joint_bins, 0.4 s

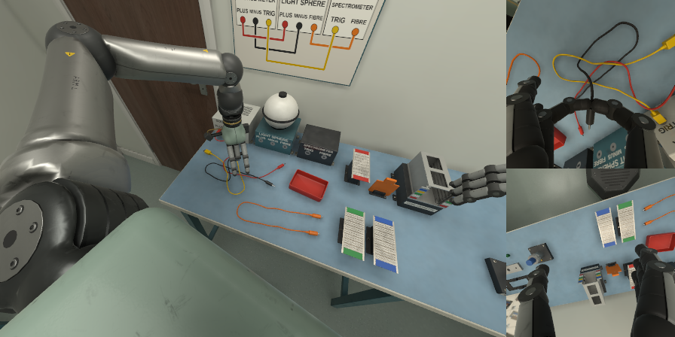R joints -36 141 51 107 -79 37 57, 495 -260 1170, 0 0 -100, 0 100 0, 126, tips 0 -75 145, 23 74 147, 0 74 147, -23 74 147. L joints 114 58 -123 105 -76 13 5, 481 359 956, -7 -4 -100, 63 77 -7, 0, tips 0 11 129, 23 -80 144, 0 -7 131, -23 -83 143. Torso joints 756. Base. Head 33 51. Camera 118 42 1477, 52 34 -78, 55 -84 0

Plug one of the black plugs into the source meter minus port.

127 127 128 129 129 127 129 255 128 128 128 128 128 128 128 128 128 128 128 128 120 132 123 62 119 142 151 0 128 128 128 128 128 128 128 128 128 128 130 129 130 128 128 128 128 128
